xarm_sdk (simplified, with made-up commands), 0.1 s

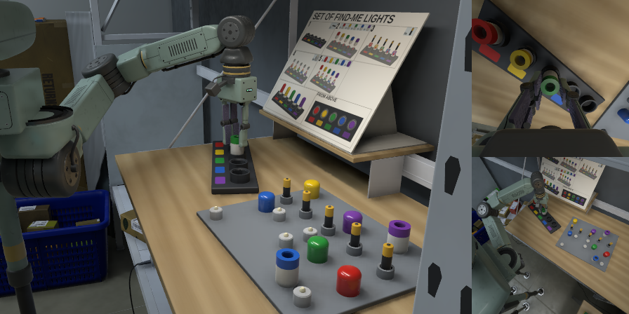R 632 159 74, 0 0 -100, 50 -87 0, 30. Base. Camera 426 -828 376, 19 92 -33, 98 -20 -1
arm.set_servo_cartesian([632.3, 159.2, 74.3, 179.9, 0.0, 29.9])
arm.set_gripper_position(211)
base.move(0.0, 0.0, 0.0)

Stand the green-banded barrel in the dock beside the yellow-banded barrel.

arm.set_servo_cartesian([632.3, 159.2, 62.3, 179.9, 0.0, 29.9])
arm.set_gripper_position(142)
